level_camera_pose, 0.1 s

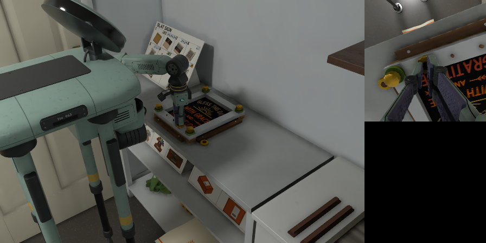R -44 785 1203, 0 100 0, -27 0 96, 7. Base. Camera 848, -3 55 84, 100 5 0
R489696551500600500473500596007 B500500500

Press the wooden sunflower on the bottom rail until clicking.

R489693551500600500466500594043
